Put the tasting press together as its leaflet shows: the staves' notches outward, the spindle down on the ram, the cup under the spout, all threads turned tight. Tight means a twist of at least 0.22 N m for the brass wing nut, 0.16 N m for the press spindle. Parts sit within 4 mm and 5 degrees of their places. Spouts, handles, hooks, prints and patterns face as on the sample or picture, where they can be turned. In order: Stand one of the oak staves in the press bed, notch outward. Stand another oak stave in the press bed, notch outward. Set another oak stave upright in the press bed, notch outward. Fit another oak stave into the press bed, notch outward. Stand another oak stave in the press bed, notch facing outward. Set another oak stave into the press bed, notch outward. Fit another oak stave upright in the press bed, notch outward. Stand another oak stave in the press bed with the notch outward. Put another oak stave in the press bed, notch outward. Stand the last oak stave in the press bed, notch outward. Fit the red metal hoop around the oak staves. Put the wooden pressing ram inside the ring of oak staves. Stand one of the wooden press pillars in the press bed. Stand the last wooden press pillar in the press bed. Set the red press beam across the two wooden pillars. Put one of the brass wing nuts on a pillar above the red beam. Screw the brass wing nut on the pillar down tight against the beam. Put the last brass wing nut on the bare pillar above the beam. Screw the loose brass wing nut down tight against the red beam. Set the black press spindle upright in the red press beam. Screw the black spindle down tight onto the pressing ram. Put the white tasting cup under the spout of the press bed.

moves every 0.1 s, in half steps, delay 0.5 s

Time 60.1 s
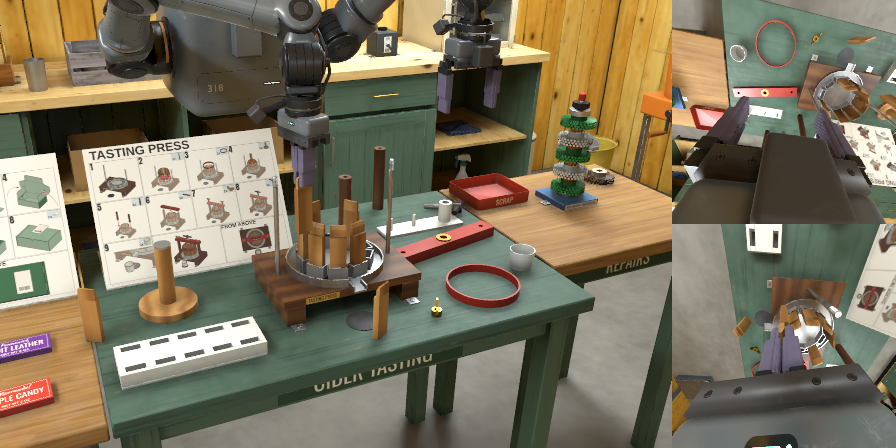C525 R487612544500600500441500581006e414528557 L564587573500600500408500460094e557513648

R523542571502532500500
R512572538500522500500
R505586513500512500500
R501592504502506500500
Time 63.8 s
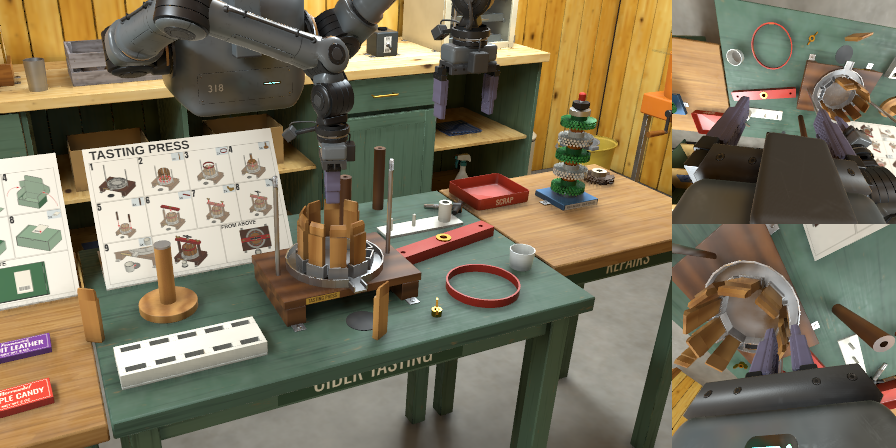C525 R498635581500600500487500599021e431534562 L560592567500600500405500469094e555515640

R412448420488440502500e393460506 L442570426498542500500e458556423
R410452419487440505500 L444574426498540500500e455564428
R410454420485440505500 L445576430500540500500e445568430
R410456419485440507500 L445578432500540498500e437572431
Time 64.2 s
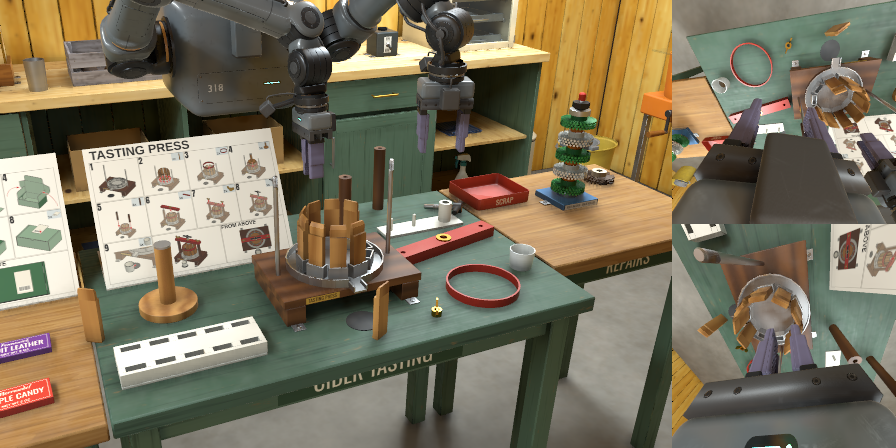C525 R487620571503600493455507589021e417523561 L548604553500600500400500494055e550520627

R409462417484442510500 L450580437498538498500e437576440
R409466415484442510500e402510510 L458580445498536500500e439582449
R407470415484440510500e400528502 L472568463500528500500e452568465
R407474415484442510500e406530507 L483550479500520500500e472548481
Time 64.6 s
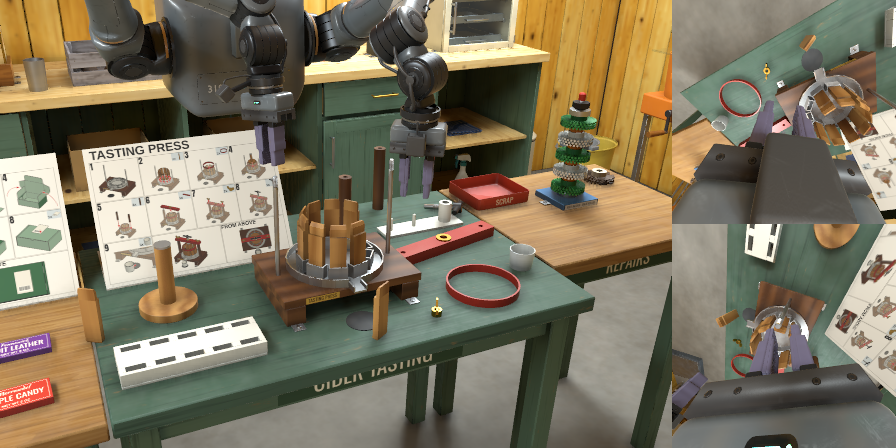C525 R468608554507599486420514559021e393514562 L535620536500600500403500525030e541533610

R409482417482444512500e415540503 L496526491
R414494422482446512500
R435512442486456511500
R460522463489470508500
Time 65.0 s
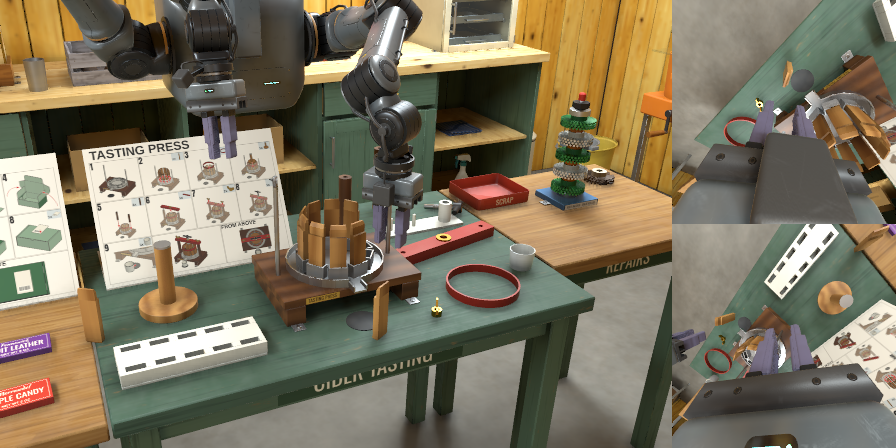C525 R448600536510597478402513517021e371513566 L524638523500600500415500552030e526550597

R482518483493484506500e485520495
hold
hold
R502500500
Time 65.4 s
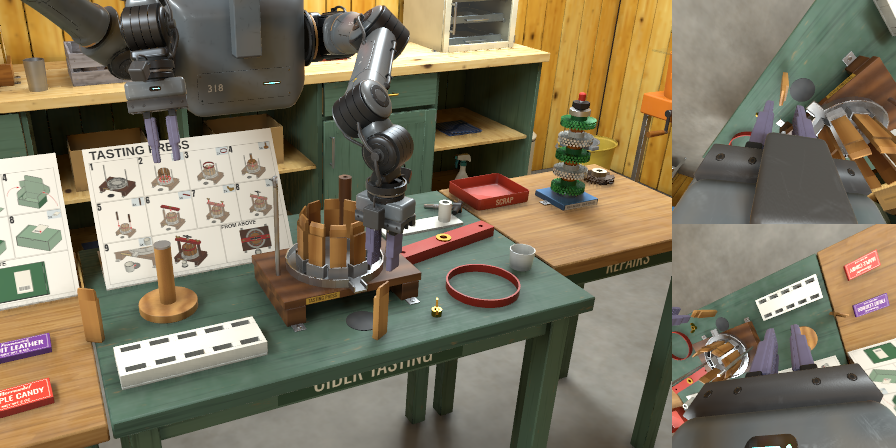C525 R428596518513595471404505473021e351521567 L522645520500600501420500560030e522557594

hold
hold
L500520500
L502542500
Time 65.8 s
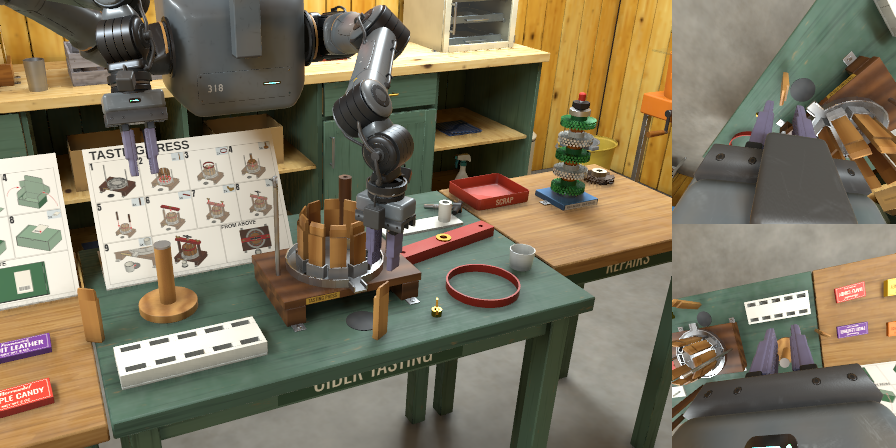C525 R422599513514594468409500460021e346525566 L522644520500600500420500560030e522557594

L502552500498502500500e504540497
L502550500e504542499
L502542500e500532498
L500530500
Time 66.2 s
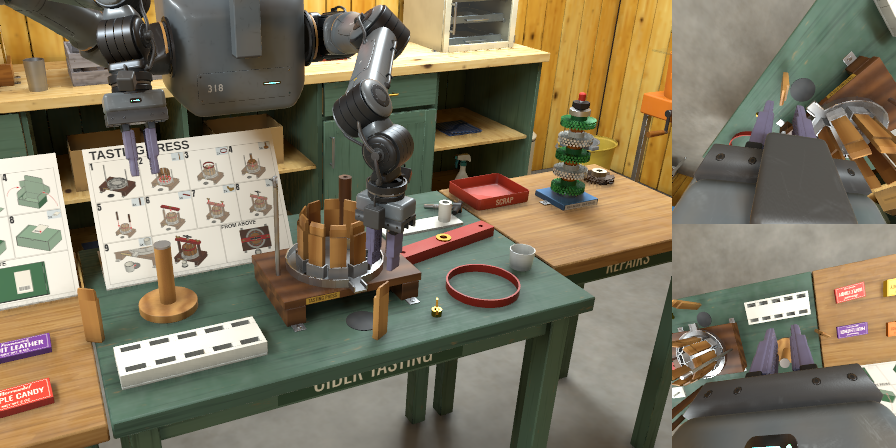C525 R422599513514594468408500460021e347525566 L522645520500600500420500559030e522557594

L500514498
hold
L498500500
L498500500500500500470
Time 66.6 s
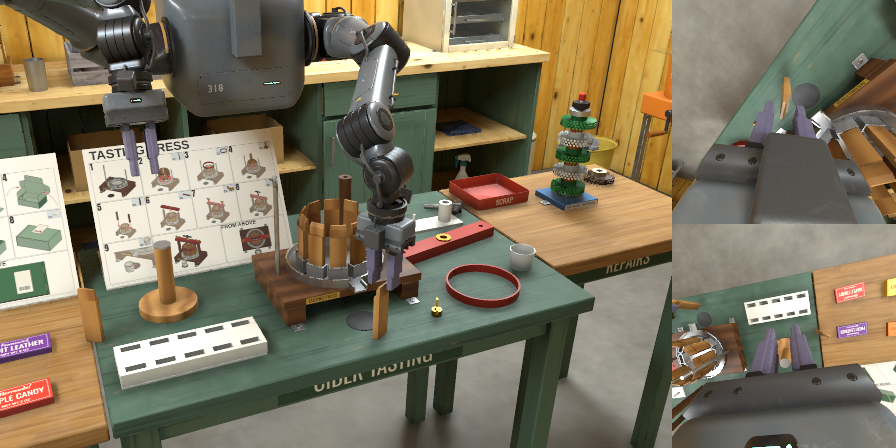C525 R422599513514594468408500460021e347525566 L523656520500600500420500560030e522564593

L500500500
hold
hold
hold
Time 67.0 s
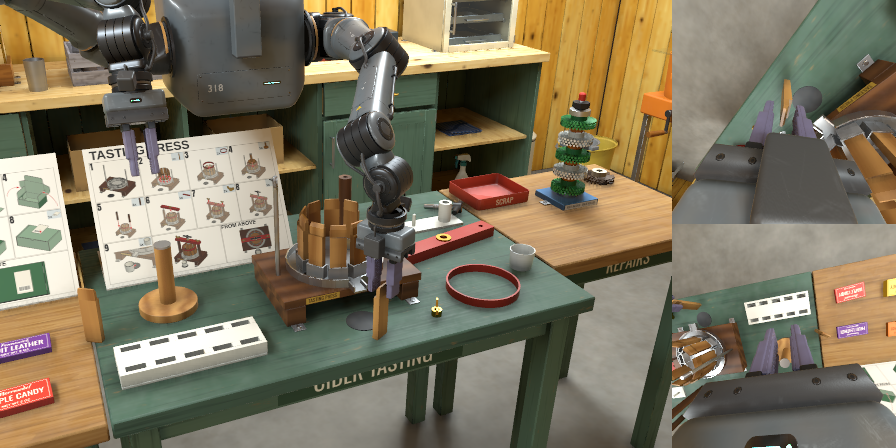C525 R422599513514594468408500460021e347525566 L523659520500600500420500560030e522567593

hold
hold
hold
hold
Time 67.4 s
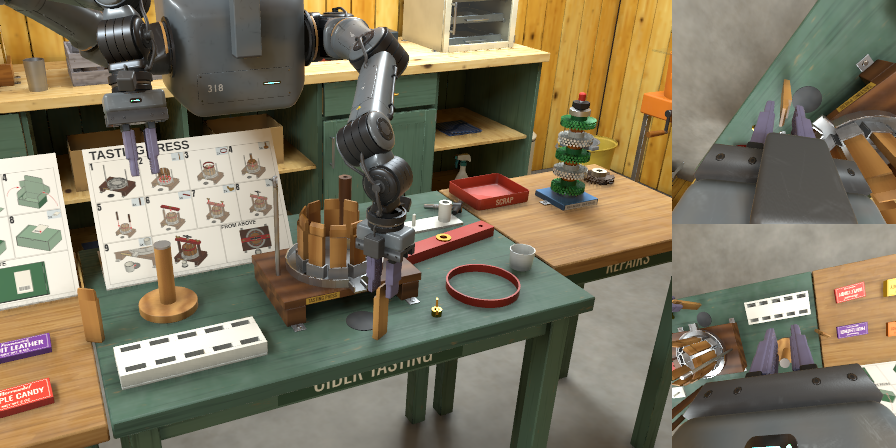C525 R422599513514594468408500460021e347525566 L523659520500600500420500560020e522567593

hold
L505480503500510500500
L512462510500526500500
L531456522500550498500e547458519
R500500500 L546462535500570500500
L552466542502580500500
L552468546502584500500e563460538
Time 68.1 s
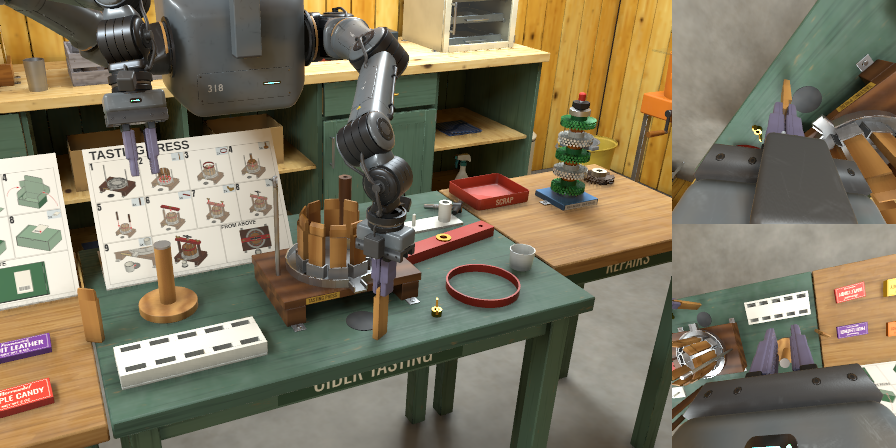C525 R422599513514594468408500460021e347525566 L523659520500600500420500560006e522567593

L547466550500586500500e566464544
L543466552500584500500e561462547
L532464557502584500500e553460548
L519464561502586500500
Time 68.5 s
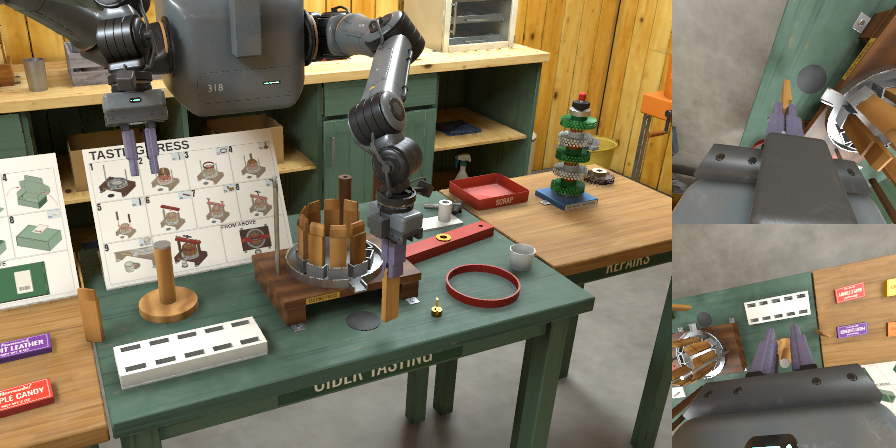C525 R422599513514594468408500460021e347525566 L529650524500600499446501584006e532558597

L498464562500586500500
L480466559502584500500e532464545
L460470553502584500500
L448474545502584500500
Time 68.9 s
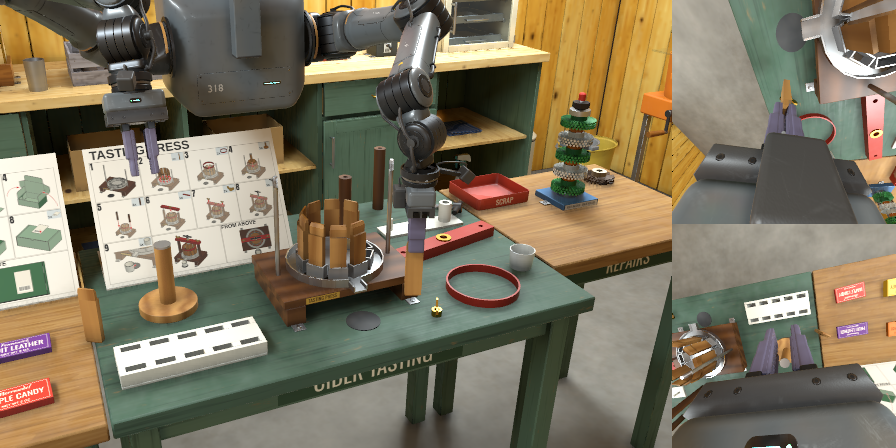C525 R422599513514594468408500460021e347525566 L539643535500600499507501600006e546549607

L439480539502584500500
L434486536502584500500
L435492530500582500500
L440500525500574502500e479476498
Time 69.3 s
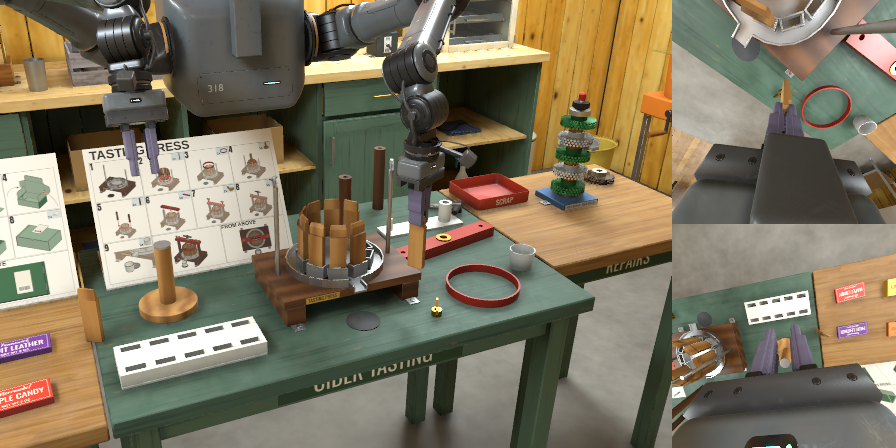C525 R422599513514594468408500460021e347525566 L538634550501600500572500570006e556538619

L459514517502552502500
L477524509502530500500
L490516502500512500500
L498506500
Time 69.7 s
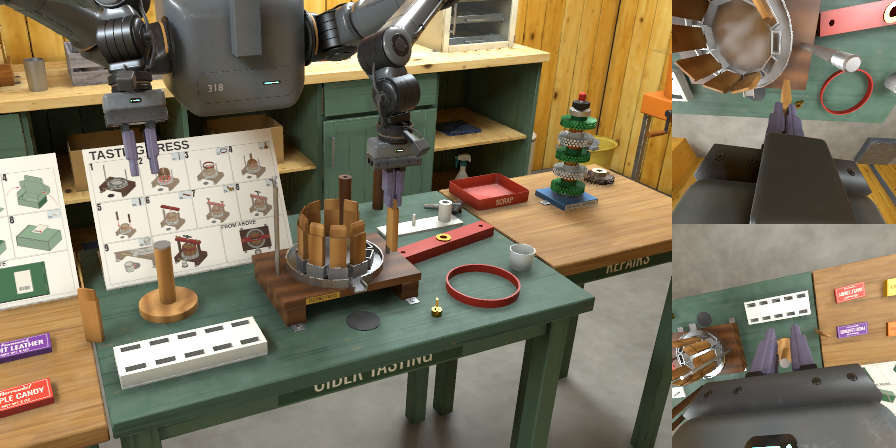C525 R422599513514594468408500460021e347525566 L525630559501600500599499513006e553531621

hold
hold
hold
L500510500
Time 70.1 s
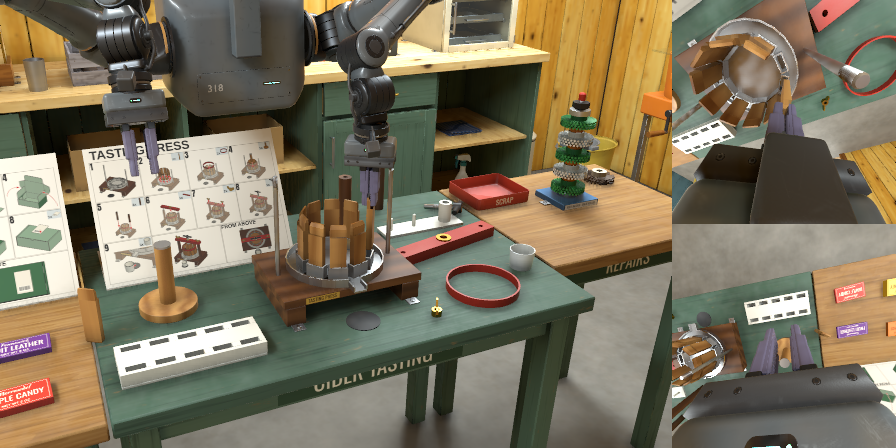C525 R422599513514594468408500460021e347525566 L517633562501600500598499478006e551530619

L500520498500500502500
L500528498
L502530498
L500532500
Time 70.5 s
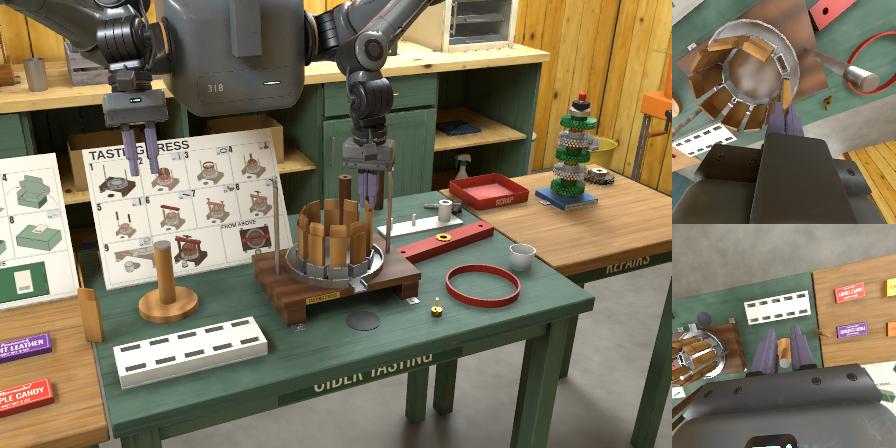C525 R422599513514594468408500460021e347525566 L517634562501600500598499478006e551530619

L500528500
L500518500
L500506500
hold
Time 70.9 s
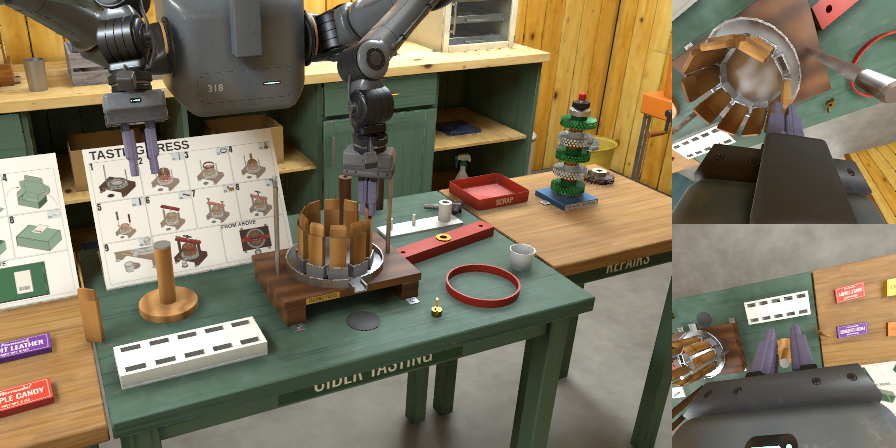C525 R422599513514594468408500460021e347525566 L517639561500600500598500478006e551533618

hold
L500504500498500500515
hold
hold
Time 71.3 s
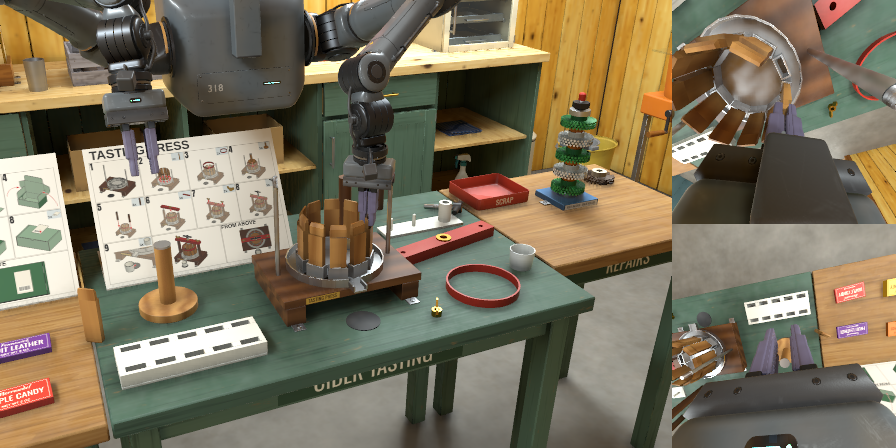C525 R422599513514594468408500460021e347525566 L517643561500600500598500478006e551536616

hold
hold
hold
L500498500
hold
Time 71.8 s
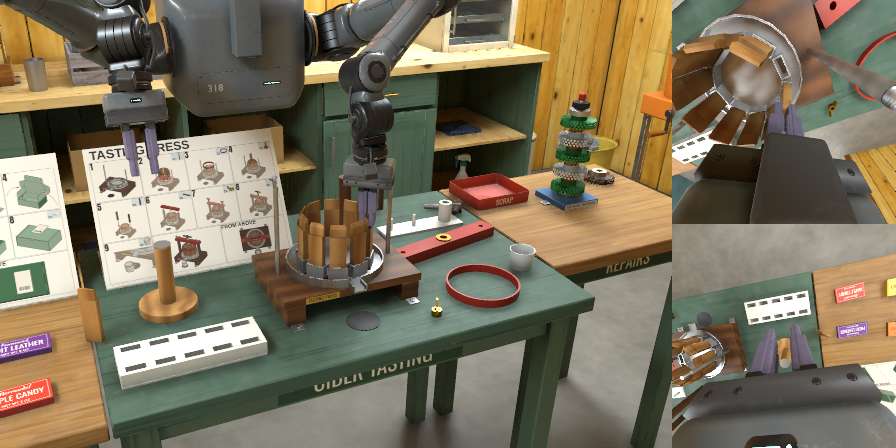C525 R422599513514594468408500460021e347525566 L517643561500600500598500478006e552536617

hold
hold
R478522501504484507509 L500474500
R453546501507466515500e474534493 L502446502
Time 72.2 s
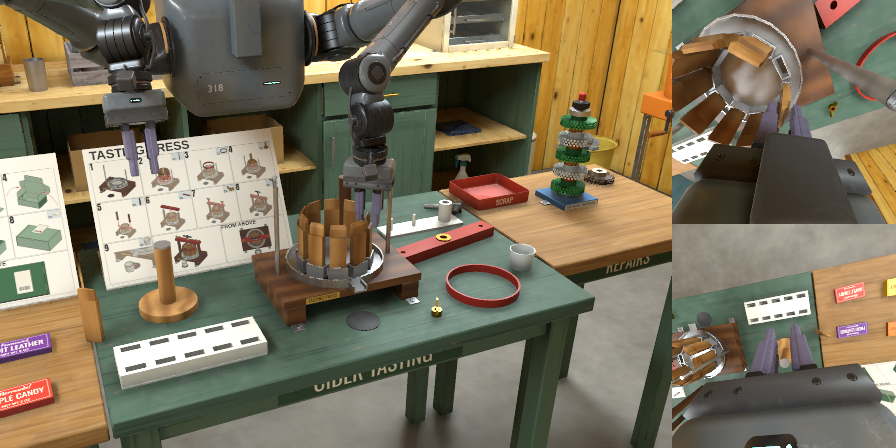C525 R422599513514594468408500460021e347525566 L517644561500600500598500478021e552536616

R433572503510450520500e463552491 L515428503496492499500
R419588504513438524500 L532424508491482496500
R415598505515432523500e468558492 L561420518487470495500
R417602505515430521500e474558491 L586418523480462494500
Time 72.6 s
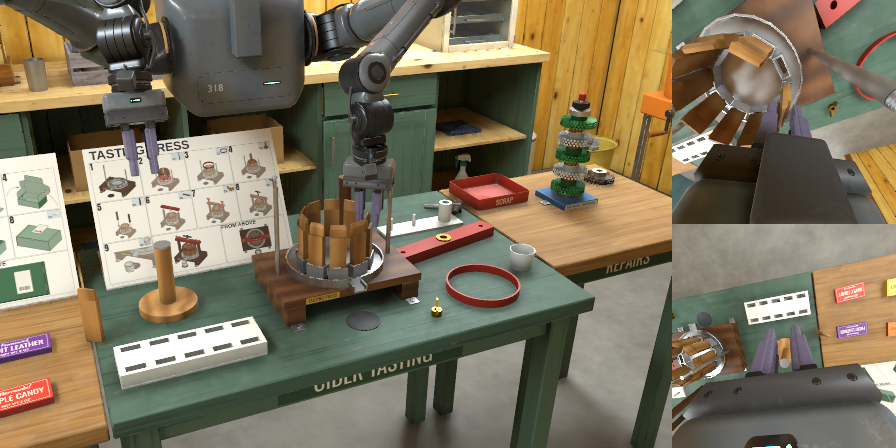C525 R422600513514594468409499458021e347525566 L517643562500600500598500478021e552536617

R427606505516430519500e483556487 L602422528477458497500
R438602505517432515500e498548482 L604426530477458497500
R458584503515446511500e505536483 L604430528477460499500
R478560502509462506500e509530484 L599434527478462501500
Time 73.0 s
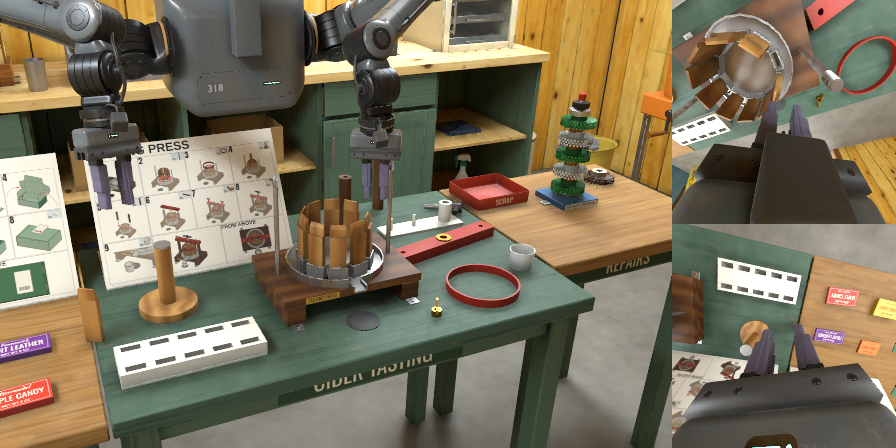C525 R406616513508598481434492425030e340534565 L522627563502600495599497488021e554529624

R494532501505480503500e504516491 L580448522482470500500
Re503506495 L556464513486478501500
L528484507
L509496502
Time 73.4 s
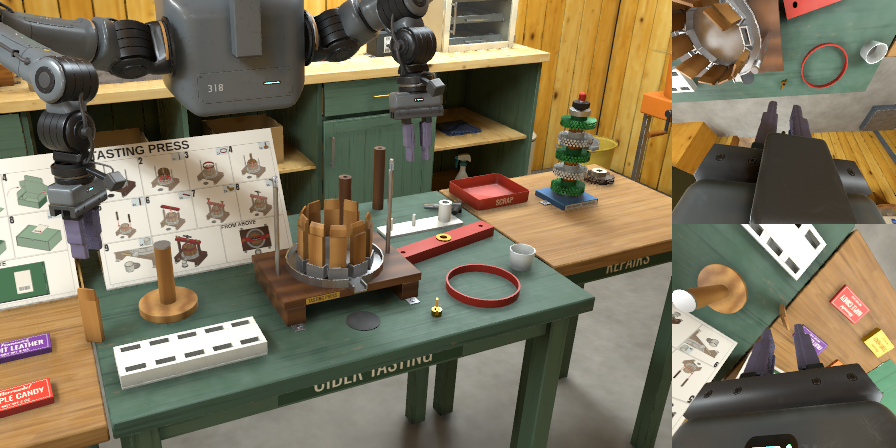C525 R390641515501600498483498401030e337548561 L547608569509597477597496523021e568524652

R500500500500500500500 L500500500500500498500
hold
hold
R500520500500504500500
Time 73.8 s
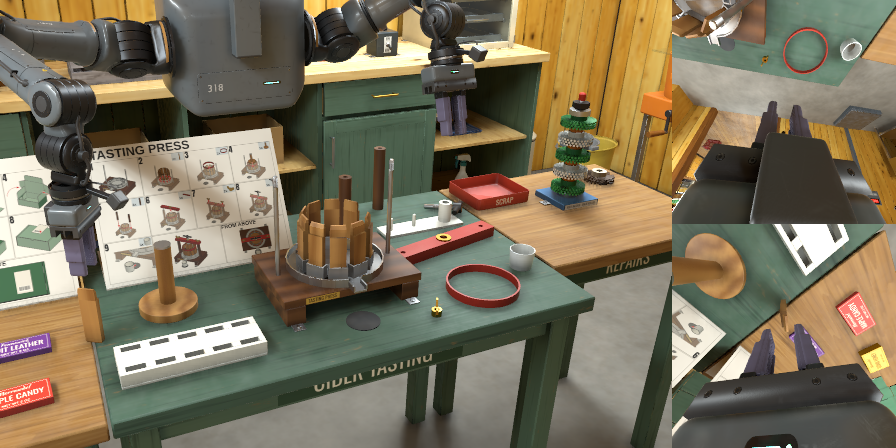C525 R390645515500600500492500400030e338551560 L560600573513594469592501540021e573527665

R500540498500508500500e504524491
R500550498500510500500e500532492 L500500500
R498548498500510500500e504530491
R498540498e503522493
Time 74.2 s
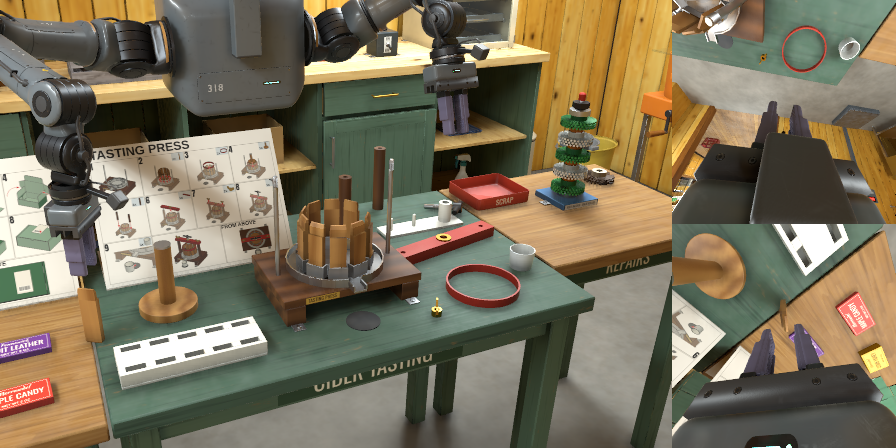C525 R390645515500600500492500400030e338551560 L560600573514594468592500540021e573526665

R502528500e501518496
R500516500
hold
hold
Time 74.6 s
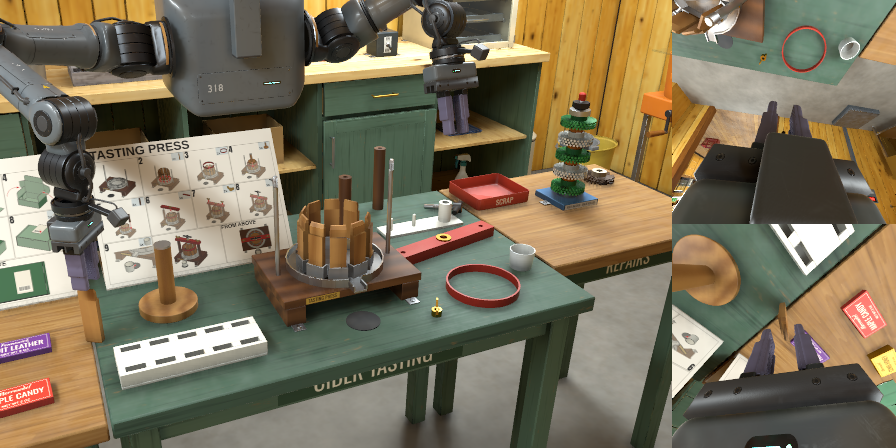C525 R389653514500600500486500401030e338555558 L560600573514594469592500540021e573527665

R500498500500500500470
hold
hold
hold
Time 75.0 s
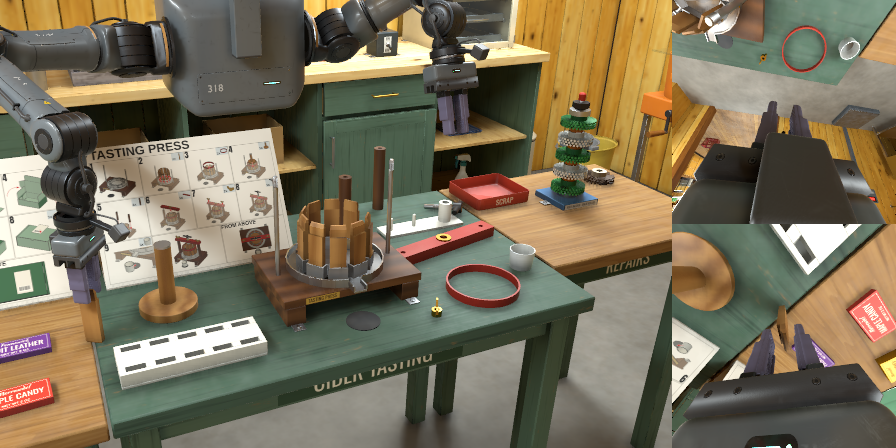C525 R389659514500600500485500401030e339559557 L560600573514594469592500540021e573527665

hold
hold
hold
hold
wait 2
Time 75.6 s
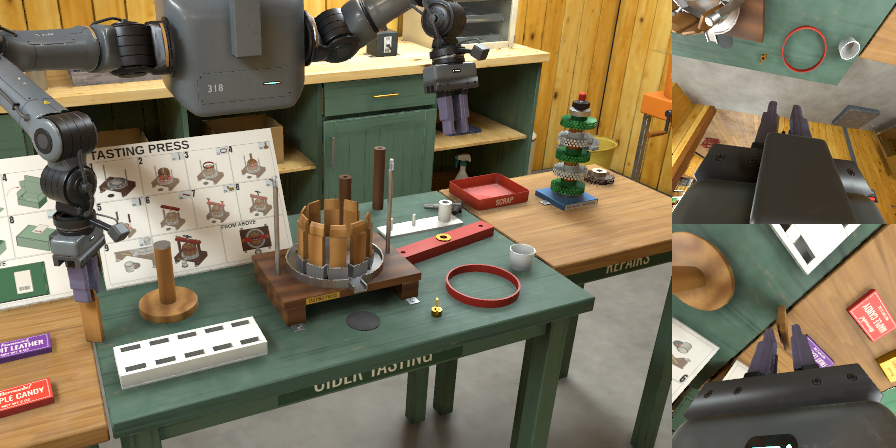C525 R389658514500600500485500401009e339559557 L560600573514594468592500540021e573526665

R510480500500504500500
R525458503500506500500
R555446509500512500500
R585444515500520500500
R606444521500522500500e563464471
R611446524500524500500
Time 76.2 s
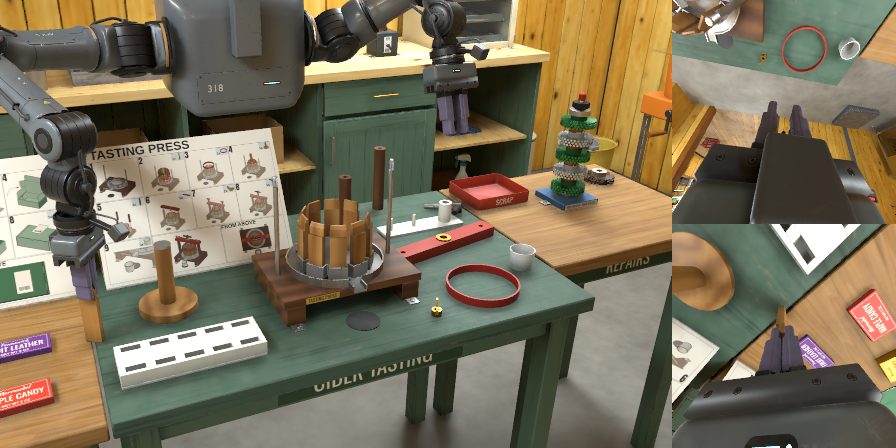C525 R389658514500600500485500401006e339559557 L560600573514594468592500540021e573527665

R612448526500524500500e578460474
R612448528500524500500e586452480
R613450532500524498500e589454486
R614452536502524498500e593448495
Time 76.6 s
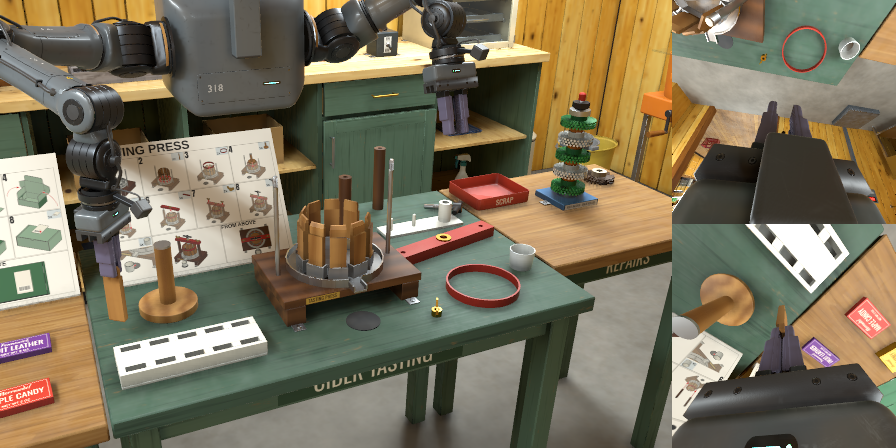C525 R404646517500600500473500404006e344555555 L560600573514594469592500540021e573526665

R612452538502524500500e594454499
R609452543500524500500e593456507
R610454547500524500500e593458514
R608456549500524500500e591468516
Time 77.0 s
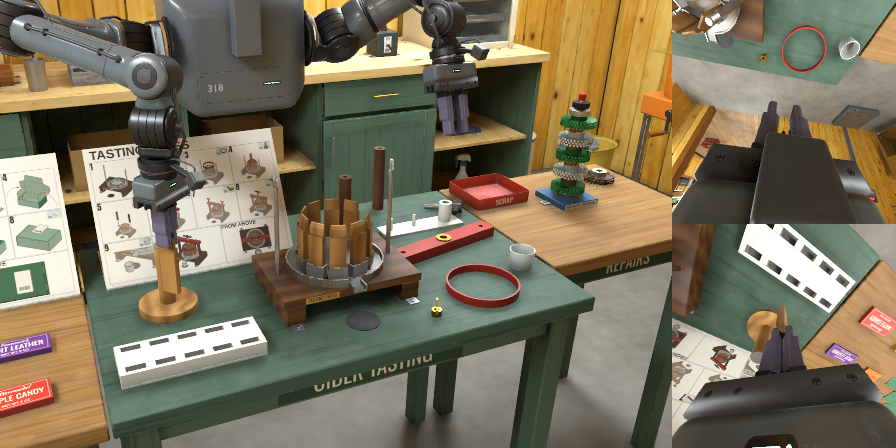C525 R429634523499600499457499410006e361545549 L560600573514594469592500540021e573526665

R607458554500524498500e591464526
R606460558500524498500e590466532
R605460562500524500500e591476534
R603464565502524500500e591474545
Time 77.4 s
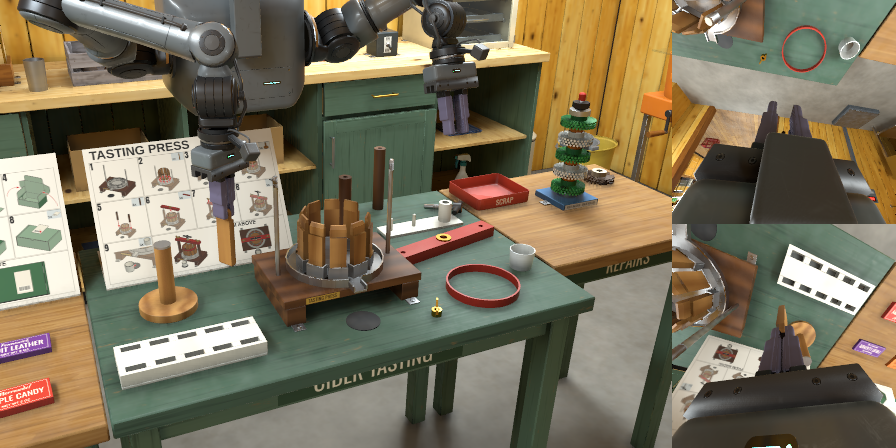C525 R453624531500600500441500419006e382535549 L560600573514594469592500540021e573526665

R602466569500524500500e588478551
R598470572500524500500e588492549
R597476576500524498500e585490558
R595484574500524498500e583494565
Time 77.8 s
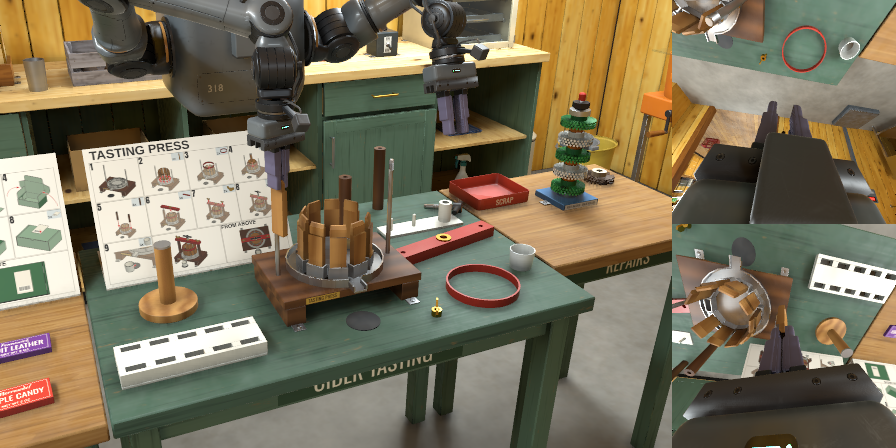C525 R477615544500600500427500432006e403527554 L560600573514594469592500540021e573526665

R581504565500520500500e574512552
R561524551500516500500e557526531
R534548528500510498500e534532505
R512570510
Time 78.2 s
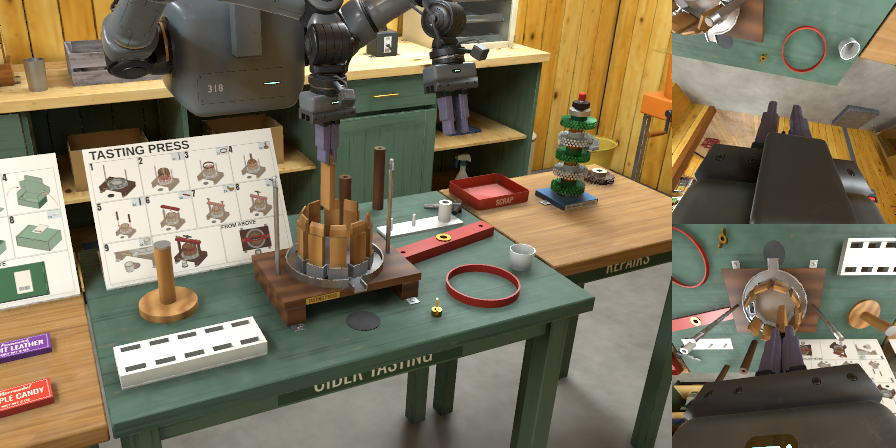C525 R499607559500600500416500446006e423523565 L560600573514594469592500540021e573526665

R502582502500502500500
R500584500e511554473
R500574500e507550476
R498556500e505536485
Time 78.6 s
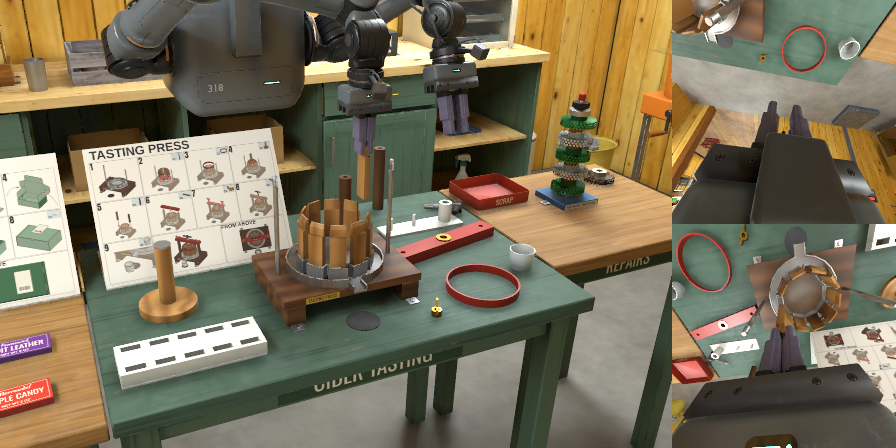C525 R515610572500600500409500459006e440525576 L560600573514594469592500540021e573526665

R500530500e503516495
R500510500e500504498
Re498498498
hold
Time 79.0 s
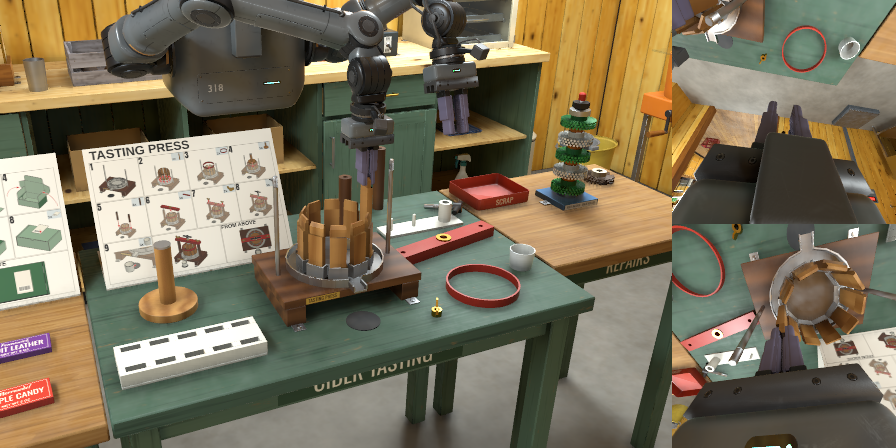C525 R516628573500600500408500460006e443535572 L560600573514594468592500540021e573526665

hold
hold
R502510498502500500500
R501520496502500498500
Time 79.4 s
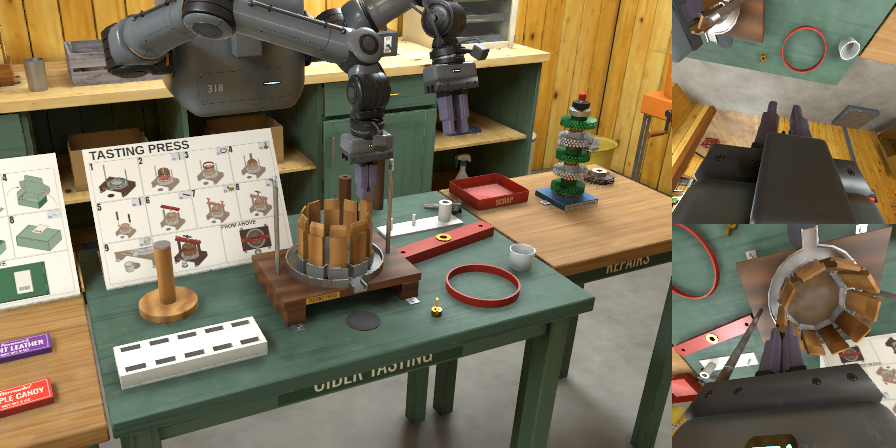C525 R516633573500600500408500460006e444540570 L560600573514594468592500540021e573527665

R502528498
R500530500
R500530500
R500528500
R500518500
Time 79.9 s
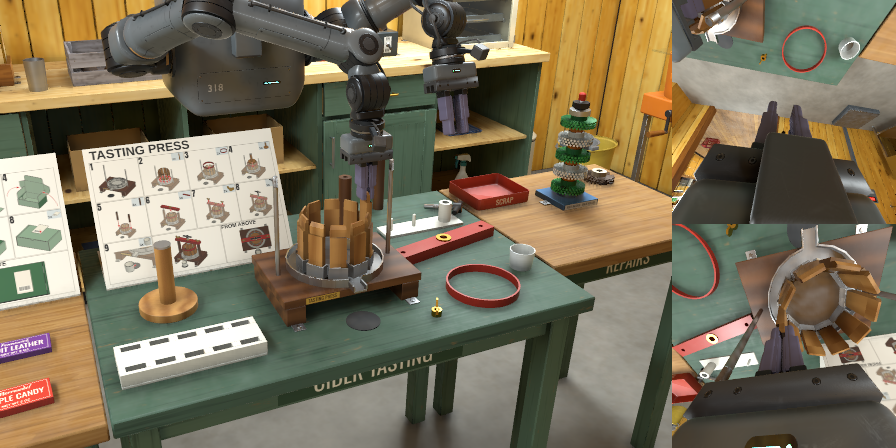C525 R516635572500600501408501460006e444541569 L560600573514594468592500540021e573526665

hold
R500502500
hold
R500502500500500500515
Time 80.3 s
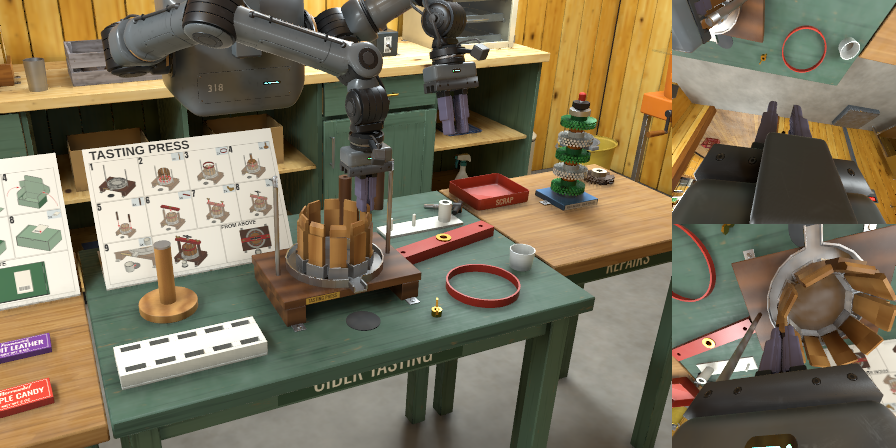C525 R516641572501600501408501460006e445544569 L560600573514594468592500540021e573526665

hold
hold
hold
hold
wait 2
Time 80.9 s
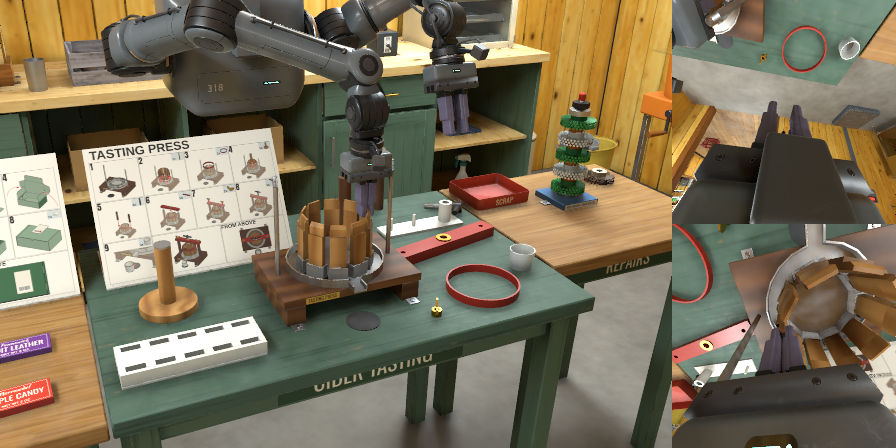C525 R516643572501600501408501460006e445546568 L560600573514594468592500540021e573526665

hold
R500474500 L502530498504506499503
R498450498 L501562494510514500500
R488440492498500500500 L500594492516524499500e512538457
R476440484498500498500 L502612489518530498500e515554446
R450442467495500497500 L502624491520532500500e514562440
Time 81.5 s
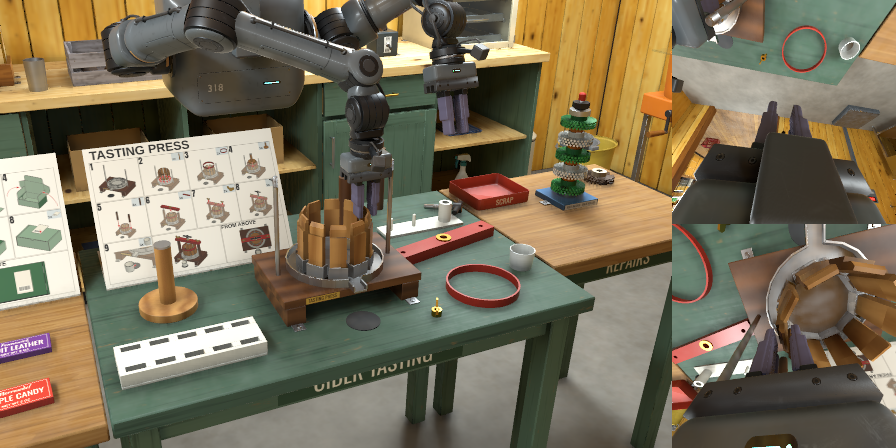C525 R516643572501600501408501460021e445546568 L560600573514594468592500540021e573526665

R424444448491500498500 L500626492519532502500e510568441
R408448439491500498500e403448465 L498628492519532502500e504566440
R404450440491500496500 L500626492519532502500e500572441
R401452437491500496500 L500620492517532505500
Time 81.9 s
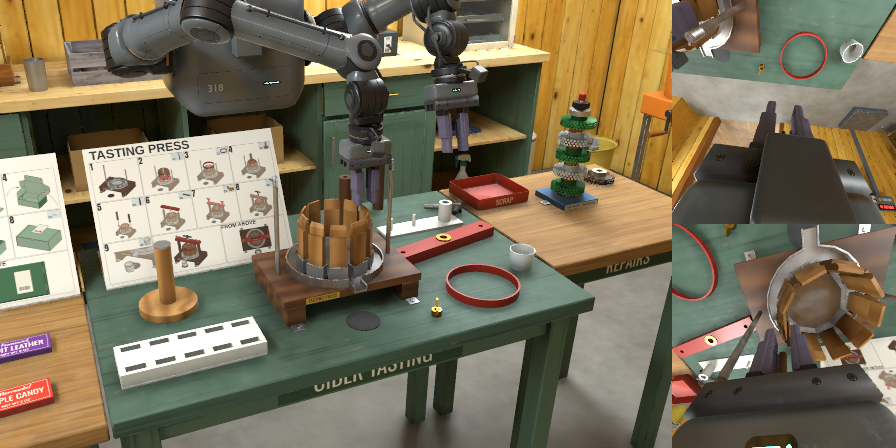C525 R515634571501600500408501460021e443541569 L560612572511596474595497530024e574531659

R401456437491500498500 L501614496515530505500
R401458437489500498500 L502590498511524504500
R401460435489500498500 L500562500509516502500
R401460435491500496500e390480502 L500530500504508501500e495524487
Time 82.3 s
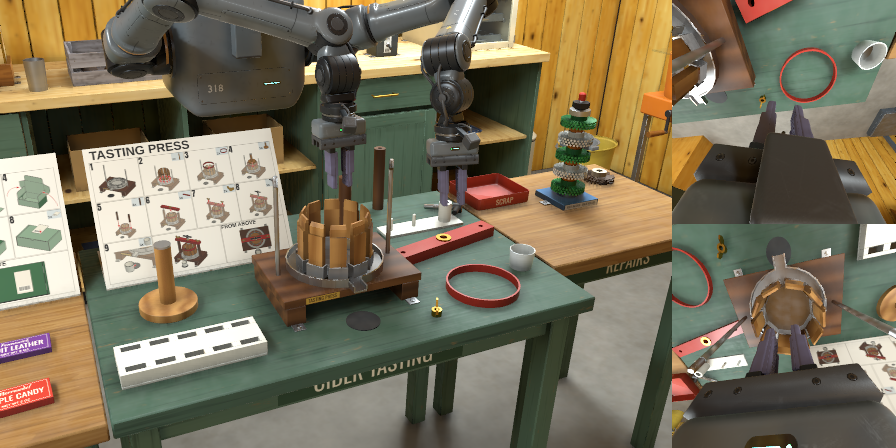C525 R500622562503600495408501460021e426530562 L560640570505599487600495505024e576545645

R401460435491500496500 L500510500
R399464437491500496500
R399466435489500498500
R396468433489500498500e402506520
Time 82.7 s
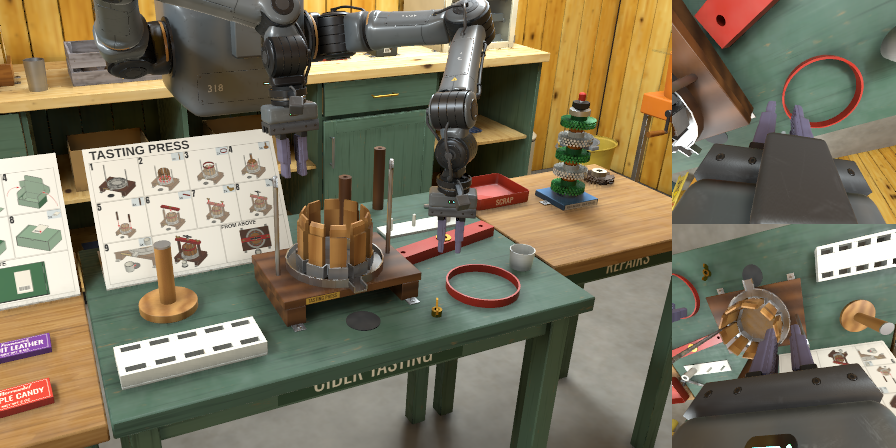C525 R478612548507599487408501460021e402523557 L561664569501600498599499483024e573558633

R399472435491500496500e403510524
R399480435491502496500
R406490440491502498500
R430508455492500500500
